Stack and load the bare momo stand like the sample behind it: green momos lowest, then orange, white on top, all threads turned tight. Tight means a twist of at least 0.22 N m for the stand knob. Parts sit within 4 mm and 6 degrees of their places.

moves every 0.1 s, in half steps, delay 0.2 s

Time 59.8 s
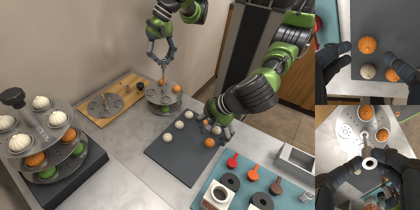C544 R500589395510599497595492530010t500486644i512514645m488513646e540573473 L540630340500600500424500565047t500533646i512469647m488468647e608574396

hold
hold
R500498503 L499498504
hold
hold
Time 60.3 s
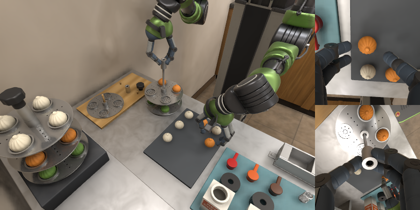C544 R500589395510599497595492530010t500486644i512514645m488513646e540573473 L540630340500600500424500565047t500533646i512469647m488468647e608574396

hold
R501520501 L501526501t500496500i500504500m500505500
R501546501 L501550501t500488500i500512500m500513500
R503576503499500501500 L501552501t500488500i500512500
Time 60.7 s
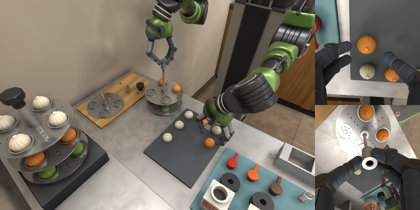C544 R500589395510599496595492530010t500486644i512514645m488513646e540573473 L540630340500600500424500565047t500533646i512469647m488468647e608574397

R503594503 L501536501t500497499i500502499m500503499
R501594501 Lt500494498i500505498m500505498
R501582501 Lt500499500i500501500m500502500
R501560501 L501498501t500494499i500505499m500505499
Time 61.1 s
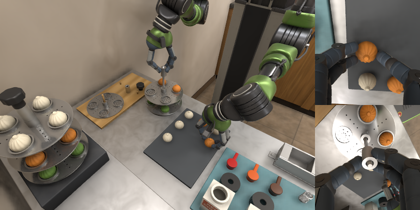C544 R500600395509600496595492530010t500486644i512514645m488513646e542574478 L540637340500600500424500565027t500522646i512478647m488479647e607574396

R501542501 L501490501t500493499i500506500m500507499
R501524501 L500478503t500492498i500507499
R501514501 L500462503
L500446503m500507498
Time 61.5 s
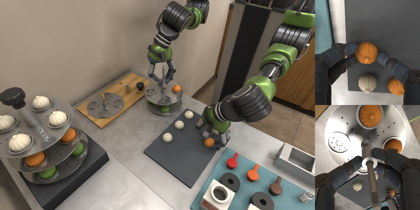C544 R500612395509600496595493530010t500486644i512514645m488512646e543575481 L540638340500600500424500565026t500522645i512478646m488479647e607574396

L501438501t500492498i500506498
L501452501
R501500501
L501490501
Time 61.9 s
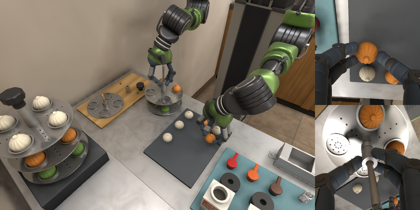C544 R500614395509600496595493530010t500486644i512514645m488512646e543575481 L540630341500600500424500565025t500522645i512479647m488480647e608574397

hold
hold
hold
Rt500507497i500493497m500494497
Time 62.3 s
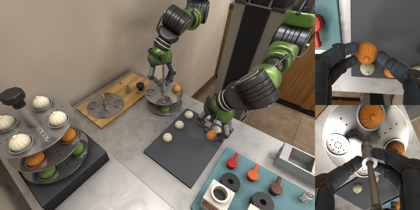C544 R500614395509600496595493530010t500486644i512514645m488512646e543575481 L540627340500600500424500565025t500521645i512479647m488480647e608574397

R501498501t500501500i500499500m500499500
R501496501t500498500i500501500m500502500
R500490503t500497500i500503500m500503500 L499496504
R500480506t500497500i500504500m500504500 L482482521500502500500
R497466514t500492500i500509500m500510500 L461466543500504500500
R489446540t500489501i500511501m500512501 L437462567500506500500
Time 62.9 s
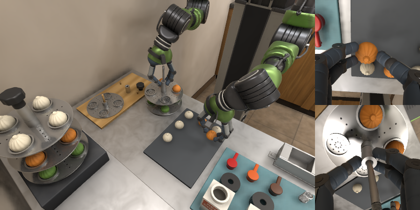C544 R500613395509600496595493530015t500483644i512516646m488515646e543575481 L540626341500600500424500565025t500521645i512479647m488480647e608574397

R475434559t500490501 L418466585500508500500
R441452548 L408476595501510501500
R408480519497500500500m500503500 L404482599501510501500
R381504492496500499500 L403486598501512501500
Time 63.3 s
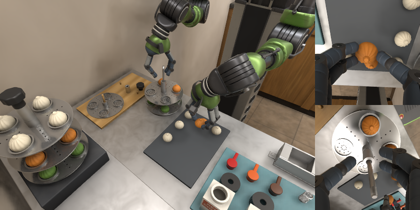C544 R497604401509600496595493530036t500473645i512526647m488526647e543575483 L529621352501600500426501568025t500521645i512479647m488480647e606574398

R368514479494500497500t500499500 L403488598501512501500
R366516477493500499500 L403490598501510501500
R368518476 L404488599501510501500
R370518478493500501500 L406488601499510501500
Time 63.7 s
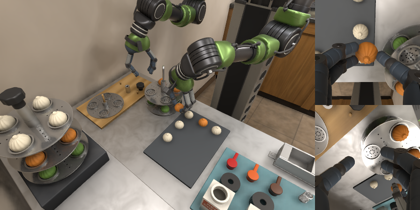C544 R477605401511599493595492531039t500471645i512527647m488528647e537574478 L512619369501600500431500572025t500521645i512479647m488480647e599573399

R370522478494500500500 L407486599499510501500
R373532478493500499500 L410488594500510503500
R378546478493500499500 L420492584501508501500
R397570479493500501500 L446510557
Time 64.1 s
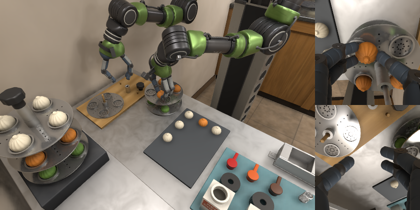C544 R454608397511599490595492531039t500471645i512527647m488528647e525569470 L496617386501600499435501576025t500521645i512479647m488480647e590571400

R419588485493500501500 L473526530
R450588490 L494528509
R476574496 L501520501
R494546497
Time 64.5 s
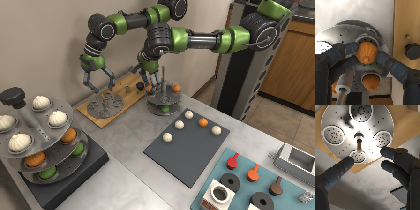C544 R436621394513598487595492532039t500471645i512527647m488528647e513563464 L487619395501600500438501578025t500521645i512479647m488480647e582568402

R503524500
hold
hold
hold
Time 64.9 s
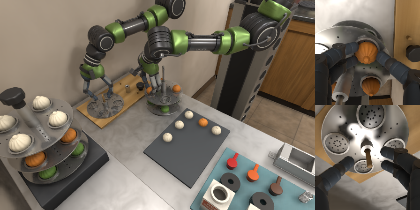C544 R434629393512598486595493531039t500471645i512527647m488528647e510561463 L487621395500600500438500578025t500521645i512479647m488480647e582568402

L503498500
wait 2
R504496499 L506498500
hold
L504498499
hold
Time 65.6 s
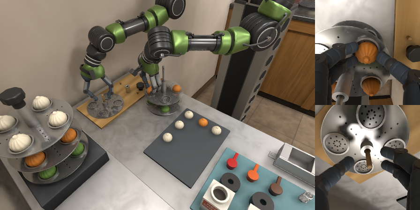C544 R435629393512598486595493531039t500471645i512527647m488528647e510561463 L487621395500600500438500578025t500521645i512479647m488480647e582568402

hold
hold
R501524501t500508500i500492500m500491500 Lt500496499i500503499m500503499
R501548501t500512500i500488500m500488500 L503496500t500499500i500501500m500501500
R504550501t500512500i500488500m500488500 L503494500t500502500i500498500m500498500
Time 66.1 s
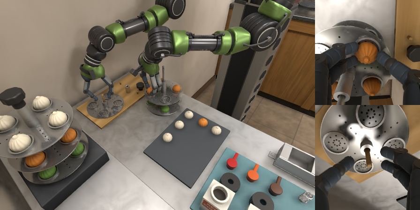C544 R435629393512598486595493531039t500471645i512527647m488528647e510561463 L487621395500600500438500578025t500521645i512479647m488480647e582568402

R503534500t500502499i500498499m500498499 L501490501t500503500i500497500m500497500
Rt500509497i500493498m500493498 L501476501t500504500i500496500m500496500
Rt500515493i500488495m500488495 L507458499500498500500t500508500i500492500m500492500
Rt500516494i500487496m500487496 L527450487500486500500t500508500i500492500m500492500
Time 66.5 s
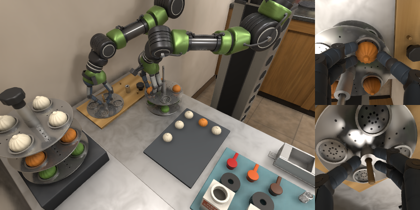C544 R435636393512598486595493532018t500482645i512517647m488517647e509560462 L487620395500600500438500578029t500523646i512477647m488478647e582568402

Rt500511496i500490497m500491497 L549454473500474500500
R503492500504500499500t500513495i500489496m500490496 L572474462500462500500
R503484500507500496500t500514494i500487496m500488496 L583492453500458500500
R503466500t500515494 L589508450500454500500
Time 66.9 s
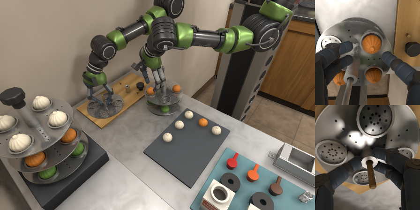C544 R435637393512598486595493532013t500485644i512515646m488515645e509560461 L489614393500600500434500575043t500531646i512470647m488471647e585569402

R503446500504500499500i500487495 L589514450500454500500
R503416500t500516493m500488495 L589518453500454500500
R504392504 L590520452499454499500
R517382520t500517492i500486494m500486494 L590522452499454499500
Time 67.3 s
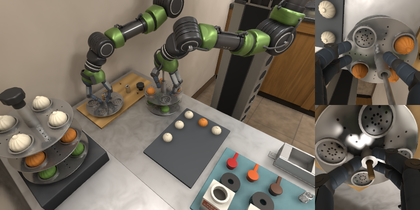C544 R435633393514598489594490531012t500485644i512515646m488515646e508559461 L504613384500600501416499554047t500532646i512468647m488469647e599574404

R531386537 L589522450499454499500
R540396548 L587524452500454500500
R541408549 L586528453500454500500
R530438535 L583534453499454499500
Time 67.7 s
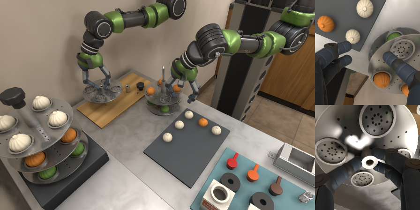C544 R437614395513599489595491531012t500485644i512515646m488514646e512562464 L519617375500600500404500529047t500532646i512468647m488469647e613576408

R516468518 L576542457499456499500
L559548466497460500500
L542548477497468500500
L525534489499480499500
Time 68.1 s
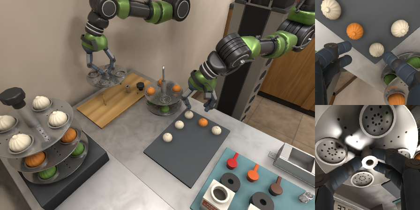C544 R442602401513599489595491531012t500486643i512515646m488514646e516565468 L533623367500600501400500502047t500532646i512468647m488469647e623576414

L513518496
hold
L501500501
hold
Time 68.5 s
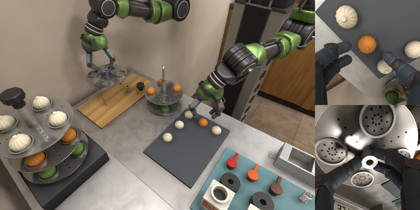C544 R442602401514599490594490531012t500486643i512515646m488514646e515565468 L539629364500600500401500487047t500532646i512468647m488469647e626576416

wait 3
L500500503
Rt500516493i500485494
R500498503
hold
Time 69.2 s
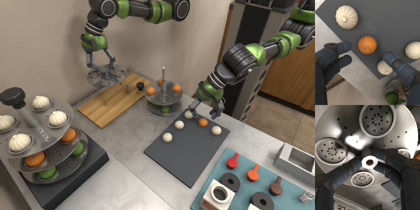C544 R442602401514599490594490531012t500486644i512515646m488514646e515565468 L538630364500600500401500487047t500532646i512468647m488469647e626576416

L500498500
hold
hold
L501526501t500491500i500509500m500509500
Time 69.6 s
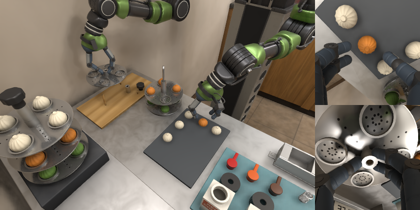C544 R442603402514599490594490531012t500485644i512515646m488514646e515565468 L538630364500600500401500487047t500532646i512468647m488469647e626576416

L501550501t500488500i500512500m500512500
L503552503t500488500i500512500m500512500
L501536501t500496499i500503499m500504499
Lt500497500i500503500m500503500
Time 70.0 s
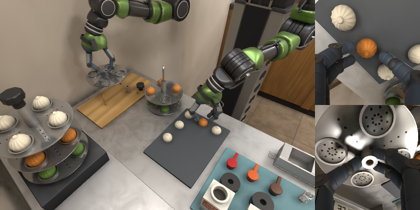C544 R442603402514599490594490531012t500485644i512515646m488514646e515565468 L538635364501600500401501487031t500524646i512476647m488477647e626576416

Lt500497499i500503499m500502499
L501500501t500493498i500506499m500505499
L503494500t500491497i500508498m500507498
L503480500
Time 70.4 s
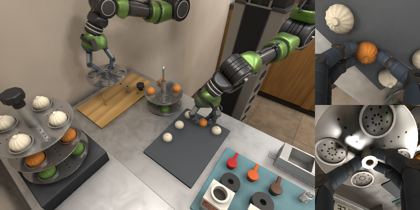C544 R442603402514599489594490531012t500485644i512515646m488514646e515565468 L538638364500600500401500487026t500522646i512478647m488479647e626576416

L500462503
L484442510
L468428519500504500500
L442428530500506500500
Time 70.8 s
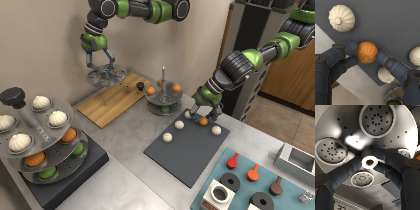C544 R442603402514599490594490531012t500485644i512515646m488514646e515565468 L538634364500600500401500487025t500521645i512479647m488480647e626576416

L422436538500510500500
L408450544500510500500
L403460547501510501500
L401468548501510501500
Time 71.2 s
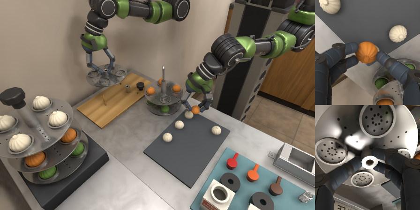C544 R442603402514599490594490531012t500485644i512515646m488514646e515565468 L528622369500600500400500491025t500521645i512479647m488480647e622576413

Rt500515494i500485493m500485493 L401470551501510501500
L407478548500510500500
L418486543500510500500
L446508529
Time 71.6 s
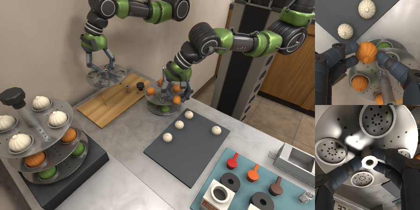C544 R442603402514599490594490531012t500485644i512514646m488514645e515565468 L511617377500600500400501497025t500521645i512479647m488480647e610576408

L475526514
L494530506
L501520501500500503500
L503510500
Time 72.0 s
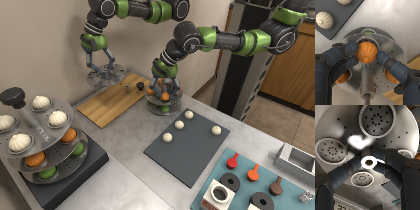C544 R442603402514599489594490531012t500485644i512514645m488514645e515565468 L501619382501600500400501501025t500521645i512479647m488480647e601574406

hold
hold
hold
hold
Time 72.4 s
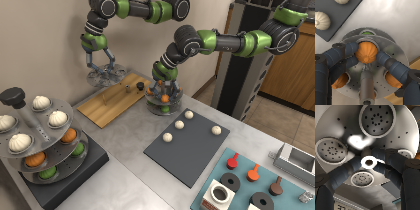C544 R442603402514599490594490531012t500485644i512514645m488514645e515565468 L501621382500600500400500501025t500521645i512479647m488480647e602574406

hold
hold
L504498501
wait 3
Lt500494499i500506499m500505499
R506492500 L503496500t500498500i500502500m500502500
R520472500 Lt500501500i500499500m500499500
R540452497 L503490500t500502500i500498500m500498500
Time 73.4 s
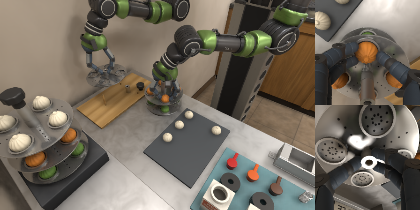C544 R442603402514599490594490531012t500485644i512514645m488514645e515565468 L502621382500600500400500500025t500521645i512479647m488480647e602574406

R572440493 L503474500t500503500i500496500m500496500
R602442491 L507458499500502500500t500504500i500495500m500495500
R620450490 L534454483500508500500t500509500i500492500m500491500
R629458490 L565462466500514500500
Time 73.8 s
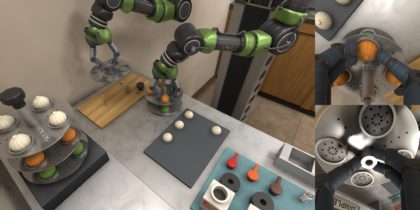C544 R449595401513599489595491531012t500485644i512514645m488514645e518566468 L502619382500600500400500501030t500524646i512476647m488477647e602574406

R633464488500496500500 L595484450500522500500
R633468488500492500500 L607502440500528500500
R633472488501490501500 L616516437500534500500t500501500
R631476490501490501500 L614522436500534500500
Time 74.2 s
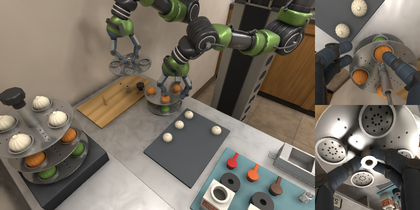C544 R471588398513599489594491532012t500485644i512514645m488514645e527570470 L513614376500600500400500510046t500532646i512469647m488469647e607575406

R620486490501490501500 L614526436500536500500
R603498493503490500500 L613532437500534500500
R572512495503492500500 L610542440499534499500
R544518498 L599550446499532499500
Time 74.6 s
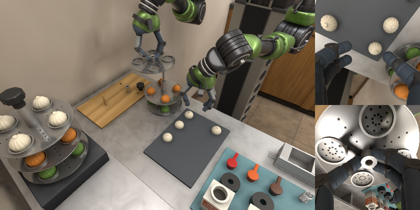C544 R492585396512599491592492538012t500485644i512514645m488514645e536572473 L532618364499600500405499530046t500532646i512469647m488469647e617576409

R520520500 L575556462499526499500
R507520501t500517493i500486494m500487495 L547552476
R501516501 L523536489
R500514503 L510518496
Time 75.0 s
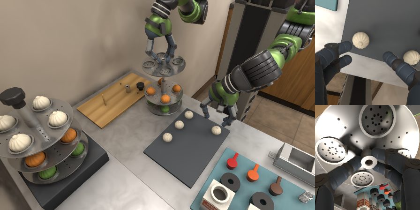C544 R500588395512599492591492540012t500485644i512514645m488514645e540573476 L548626355499600500411499546046t500532646i512469647m488469647e620576412

R500512503
R500510503
R501508501
hold
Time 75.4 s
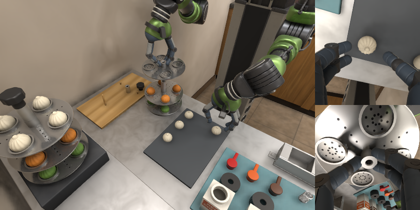C544 R500591395512599492591492540012t500485644i512514645m488514645e540574477 L549630354500600500412500547046t500532646i512469647m488469647e620576412

hold
hold
L501498501500502500500
hold
R501510501497500500500 L501514501t500491500i500509500m500509500
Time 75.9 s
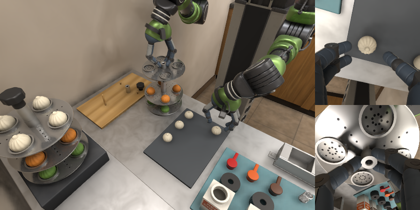C544 R500592395512599492591492540012t500485644i512514645m488514645e541574477 L549630354500600500412500547046t500532646i512469647m488469647e620576412

R501530501 L501540501t500498499i500502499m500502499
R501552504496500499500 L500552503t500495499i500505499m500505499
R501566501 L500542503t500495500i500506500m500506500
R501564501 L501524501t500496500i500505500m500504500
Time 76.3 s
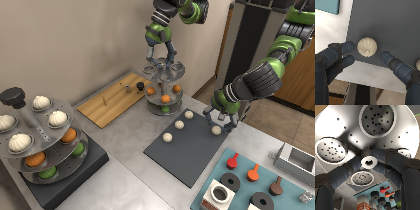C544 R500595395512599491591492540012t500485644i512514645m488514645e541574478 L549634354500600500412500548038t500528645i512473647m488473647e620576412

R501550501 L501510501t500496500i500505500m500504500
R501534501 L501500501t500495500i500505500m500505500
R501520501 L501494501t500497499i500502499m500502499
R501512501 L501484501t500495499i500505499m500504499
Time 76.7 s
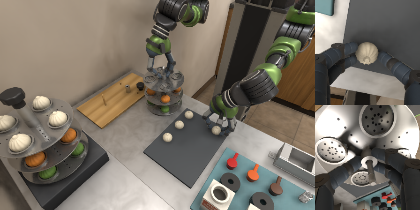C544 R500605395513599490591492540012t500485644i512514645m488514645e543575482 L549638354500600500412500548029t500524645i512478647m488477646e620576412

L501472501t500495498i500505498
L501454501t500494498i500506498m500505499
L501440501t500494498i500506498
L501442501
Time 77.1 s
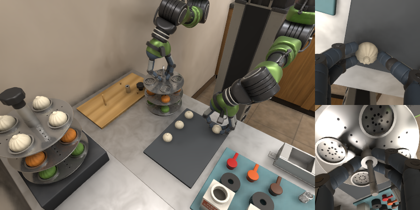C544 R500607395513599490591492540012t500485644i512514645m488514645e543575483 L549635354500600500412500548027t500522645i512478647m488479646e620576412

L501462501t500494498
Li500506498
hold
Lt500493498i500507498
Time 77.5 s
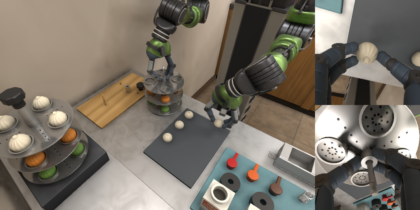C544 R500607395513599490591492540012t500485644i512514645m488514645e543575483 L549627354500600500412500548026t500522645i512479646m488479646e620576412

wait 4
L499500501
hold
hold
hold
R501498501t500512495i500490496m500489496
Rt500504499i500496499m500496499 L500492503
